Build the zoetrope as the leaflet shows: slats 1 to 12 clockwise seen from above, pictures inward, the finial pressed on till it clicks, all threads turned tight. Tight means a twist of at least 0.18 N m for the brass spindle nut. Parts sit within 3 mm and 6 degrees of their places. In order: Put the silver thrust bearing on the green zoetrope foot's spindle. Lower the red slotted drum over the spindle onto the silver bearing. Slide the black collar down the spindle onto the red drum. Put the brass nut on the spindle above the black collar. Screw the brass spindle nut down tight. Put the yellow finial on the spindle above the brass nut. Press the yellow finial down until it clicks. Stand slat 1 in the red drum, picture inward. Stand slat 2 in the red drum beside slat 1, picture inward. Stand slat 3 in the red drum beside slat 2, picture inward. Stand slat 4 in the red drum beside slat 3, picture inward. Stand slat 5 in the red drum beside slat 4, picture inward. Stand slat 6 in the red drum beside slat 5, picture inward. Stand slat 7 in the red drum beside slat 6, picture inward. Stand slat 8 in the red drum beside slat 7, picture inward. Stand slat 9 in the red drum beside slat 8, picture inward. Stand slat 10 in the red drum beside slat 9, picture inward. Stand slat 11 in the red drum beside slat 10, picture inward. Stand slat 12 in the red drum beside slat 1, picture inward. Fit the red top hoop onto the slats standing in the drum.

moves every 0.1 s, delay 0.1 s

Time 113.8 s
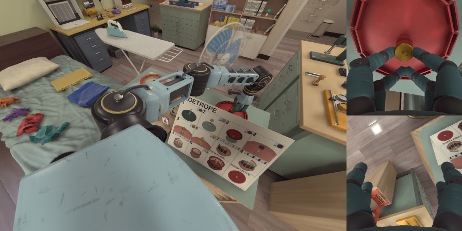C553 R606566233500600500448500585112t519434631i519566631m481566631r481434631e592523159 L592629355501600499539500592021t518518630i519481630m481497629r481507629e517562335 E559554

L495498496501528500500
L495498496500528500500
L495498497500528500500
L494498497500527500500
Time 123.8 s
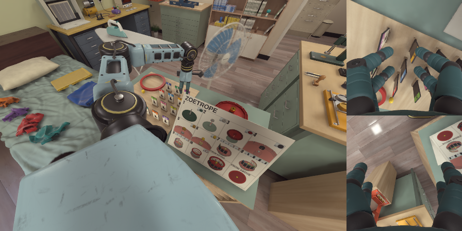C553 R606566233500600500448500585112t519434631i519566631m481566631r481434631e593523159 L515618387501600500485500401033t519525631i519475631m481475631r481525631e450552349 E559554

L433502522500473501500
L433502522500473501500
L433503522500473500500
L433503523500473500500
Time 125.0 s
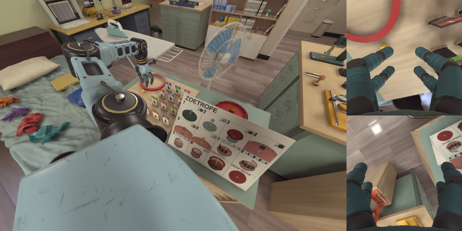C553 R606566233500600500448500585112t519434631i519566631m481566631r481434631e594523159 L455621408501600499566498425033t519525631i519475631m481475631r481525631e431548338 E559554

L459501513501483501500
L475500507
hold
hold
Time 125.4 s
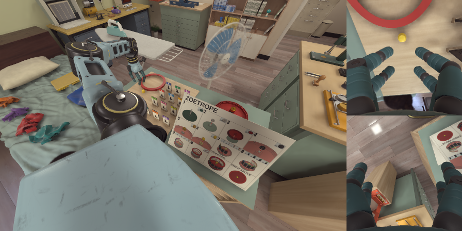C553 R607566233500600500448500585112t519434631i519566631m481566631r481434631e594523159 L442622413501600500578499437033t519525631i519475631m481475631r481525631e432548339 E559554

hold
L499499499
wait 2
L500508499500499500500
L500520498500497500500
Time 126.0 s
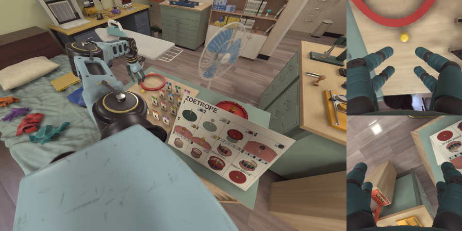C553 R607566233500600500448500585112t519434631i519566631m481566631r481434631e594523159 L441622413500600500578500438033t519525631i519475631m481475631r481525631e432548339 E559554

L500536497500495500500
L499549497500494500500
L500554497500494500500
L499552497500494500500t500496500i500504500m500504500r500496500
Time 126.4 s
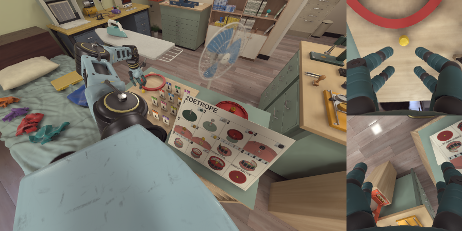C553 R607566233500600500448500585112t519434631i519566631m481566631r481434631e594523159 L442633413501600499581499442033t519525631i519475631m481475631r481525631e435550341 E559554

L499541497
L499529498501497501500t500496500i500504500r500496500
L499517498t500496500i500504500m500504500r500496500
Lt500496500i500504500m500504500r500496500
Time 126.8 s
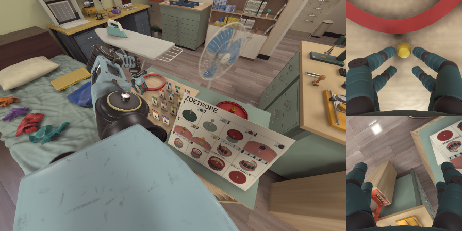C553 R606566233500600500448500585112t519434631i519566631m481566631r481434631e594523159 L442646412500600499584499445025t519520631i519479631m481479631r481521631e441554345 E559554

Lt500496500i500504500r500496500
L499500499t500501500i500499500m500504500r500496500
Lm500504500r500496500
Lr500496500
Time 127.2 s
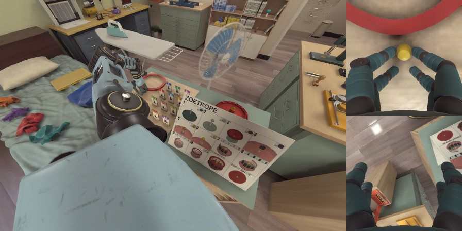C553 R606566233500600500448500585112t519434631i519566631m481566631r481434631e594523159 L441648412500600500584500446022t519519631i519480631m481483631r481517631e442555345 E559554

Lm500504500r500496500
Lm500504500r500496500
Lr500496500
Lm500504500r500501500
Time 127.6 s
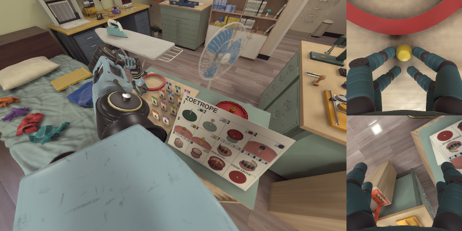C553 R606566233500600500448500585112t519434631i519566631m481566631r481434631e594523159 L441648412500600500584500446024t519520631i519480631m481488631r481512631e442555345 E559554

Lm500504500
hold
Lm500504500
Lm500504500
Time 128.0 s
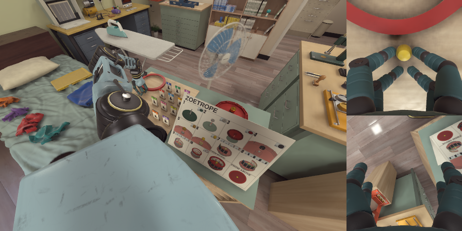C553 R606566233500600500448500585112t519434631i519566631m481566631r481434631e594523159 L441648412500600500584500446024t519520631i519480631m481492631r481513631e442555345 E559554

Lm500504500
Lt500495499i500507498m500505498r500493498
Lt500496500i500504500m500501500r500496500
Lt500501501i500501501r500496501
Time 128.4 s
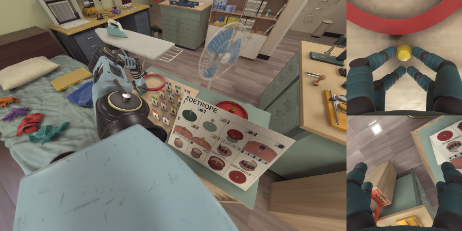C553 R606566233500600500448500585112t519434631i519566631m481566631r481434631e594523159 L441648412500600500584500446021t519518631i519481631m481496630r481511630e442555345 E559554

L501499498t500502500i500499500m500500501r500497501
Li500499500r500495500
L501499498t500499500i500502500m500501500
Lt500493498i500509497m500508496r500492496
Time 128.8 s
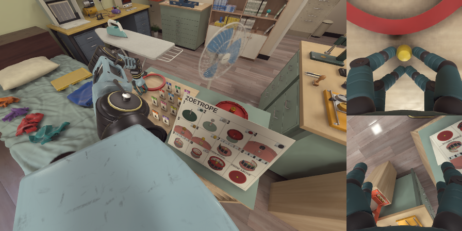C553 R606566233500600500448500585112t519434631i519566631m481566631r481434631e594523159 L442648412500600500584500446023t519520631i519480631m481495631r481509632e442555345 E559554

Lt500488496i500517494m500515492r500486492
Lt500488496i500517493m500516491r500484491
hold
Li500517493m500516491
L500493498i500518493r500484492
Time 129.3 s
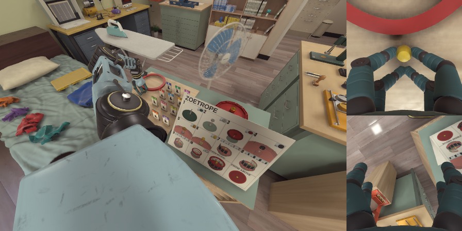C553 R606566233500600500448500585112t519434631i519566631m481566631r481434631e594523159 L442648412500600500584500446018t519516630i519483631m481496630r481507630e442555345 E559554

L501482498m500517491
L507472495500498500500t500489496r500484491
L516464492500495499500i500519493r500483491
L530461487500491500500i500519492m500518490
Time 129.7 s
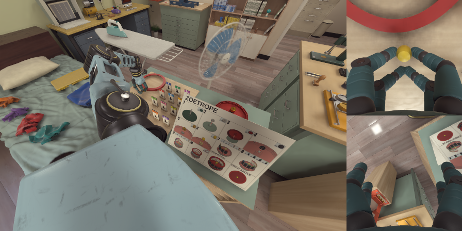C553 R606566233500600500448500585112t519434631i519566631m481566631r481434631e594523159 L443643411500600500584500446018t519517630i519483631m481496630r481507630e440553344 E559554

L544462482500487500500e478489485
L556464478500483500500e483492488
L562465476500481500500e489496492
L563469475500481500500
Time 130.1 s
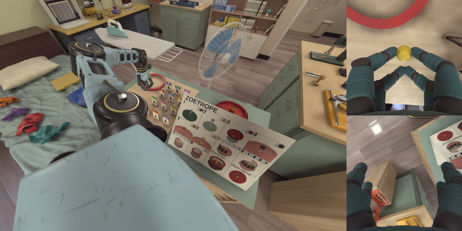C553 R607565233500600500448500585112t519434631i519566631m481566631r481434631e594523159 L456632406500600500591500458017t519517630i519483631m481496630r481507630e433549339 E559554

L560475475500482500500
L560482475500482500500
L564488474500481499500
L568491472499480499500
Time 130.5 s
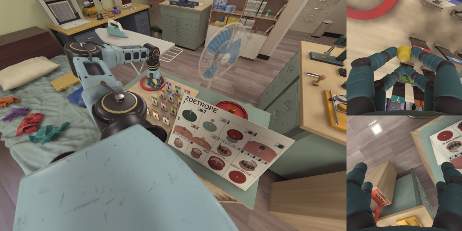C553 R606566233500600500448500585112t519434631i519566631m481566631r481434631e594523159 L475625399499600501597501477017t519517630i519483631m481496630r481507630e431548339 E559554

L570493471499479499500
L571494471499479499500
L571494470500479500500
L571494470500478500500
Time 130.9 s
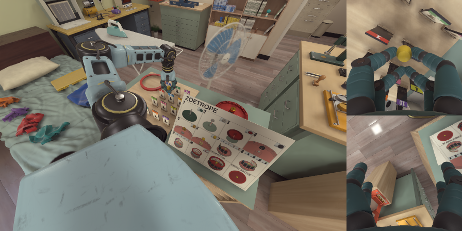C553 R606566233500600500448500585112t519434631i519566631m481566631r481434631e594523159 L496623391500600500600500499017t519517630i519483631m481496630r481507630e437549343 E559554

L571493470500478500500
L572494471500478499500
L572494471500479499500
L572494471500479499500e553506515
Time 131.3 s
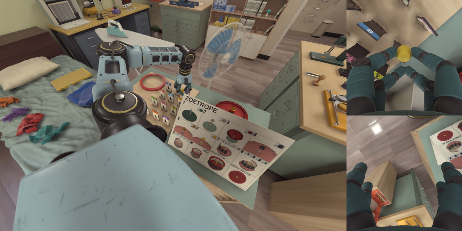C553 R606566233500600500448500585112t519434631i519566631m481566631r481434631e593523159 L518621382500600500598500522017t519517630i519483631m481496630r481507630e449552348 E559554

L571493470500479500500
L571493470500478500500
L571493471501478500500
L571493471501478499500
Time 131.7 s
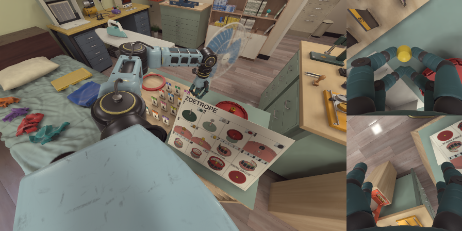C553 R606566233500600500448500585112t519434631i519566631m481566631r481434631e593523159 L540619374499600499590501543017t519517630i519483631m481496630r481507630e465554352 E559554

L571493471501479499500
L571493470500479499500
L571493470500479499500
L571493470500479499500
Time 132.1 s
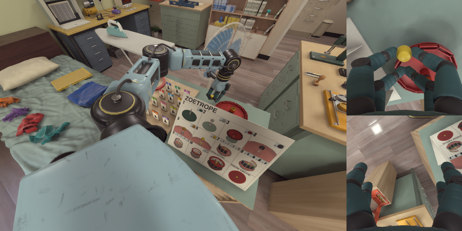C553 R606566233500600500448500585112t519434631i519566631m481566631r481434631e593523159 L562618365499600499578501562017t519517630i519483631m481496630r481507630e484555352 E559554

L571493471501479499500
L566495473501480499500
L557499476501483499500
L542505482501487499500
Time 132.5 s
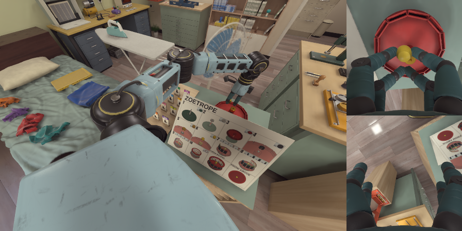C553 R606566233500600500448500585112t519434631i519566631m481566631r481434631e593523159 L583616357499600499563501578017t519517630i519483631m481496630r481507630e505556345 E559554

L527511488501491499500
L514514494
L506511497
L501507499
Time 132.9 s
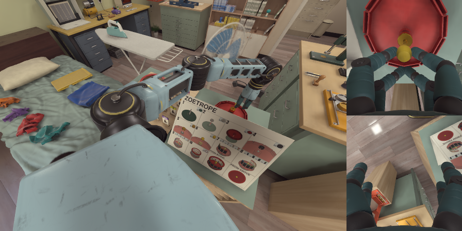C553 R606566233500600500448500585112t519434631i519566631m481566631r481434631e593523159 L592619353500600500555501584017t519517630i519483631m481496630r481507630e517557337 E559554

hold
hold
hold
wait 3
L497499500
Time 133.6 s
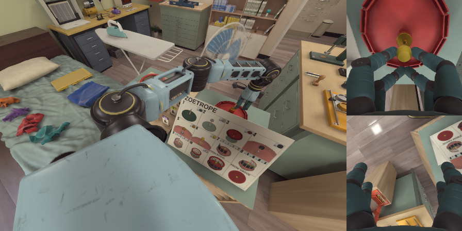C553 R606566233500600500448500585112t519434631i519566631m481566631r481434631e593523159 L593620353500600500554500584017t519517630i519483631m481496630r481507630e518558336 E559554

hold
hold
L498500500
hold
hold
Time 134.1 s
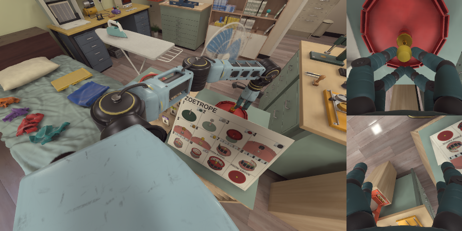C553 R606566233500600500448500585112t519434631i519566631m481566631r481434631e593523159 L592620353500600500554500584017t519517630i519483631m481496630r481507630e518558336 E559554

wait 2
L496500501
L495501502
L494502503
L493503503
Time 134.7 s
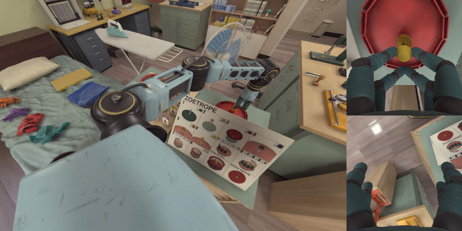C553 R606566233500600500448500585112t519434631i519566631m481566631r481434631e593523159 L592621354500600500554500584017t519517630i519483631m481496630r481507630e517558336 E559554

L494504502
L496505501
L498506500
L499506500
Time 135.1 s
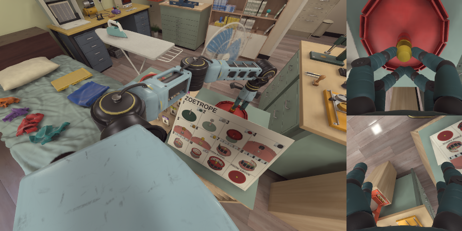C553 R606566233500600500448500585112t519434631i519566631m481566631r481434631e593523159 L591623355500600500554500584017t519517630i519483631m481496630r481507630e516559337 E559554

L499506499
L498506499
L498505500
hold
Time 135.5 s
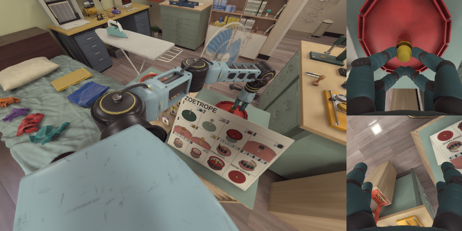C553 R606566233500600500448500585112t519434631i519566631m481566631r481434631e593523159 L591624355500600500554500584017t519517630i519483631m481496630r481507630e516560337 E559554

hold
L499499500
hold
hold
hold
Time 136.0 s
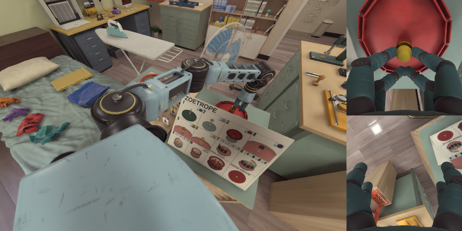C553 R606566233500600500448500585112t519434631i519566631m481566631r481434631e593523159 L591624355500600500554500584017t519517630i519483630m481496630r481507630e517560337 E559554

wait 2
Lt500494498i500511496m500510495r500490495
Lt500499500i500501500m500501500r500499500
Lt500502500i500498500m500498500r500502500
Lt500504500i500496500m500496500r500504500
Lt500507500i500494500m500489500r500511500
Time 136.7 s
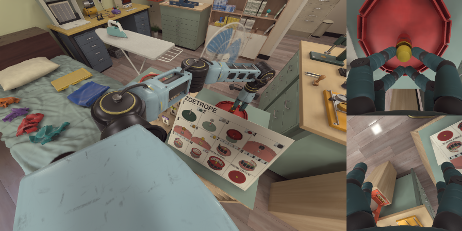C553 R606566233500600500448500585112t519434631i519566631m481566631r481434631e593523159 L591624355500600500554500584021t519518631i519481631m481494631r481509631e516560337 E559554

Li500494500m500485500r500512500
Lt500501500i500498500
Lt500498500i500502500
L498498499
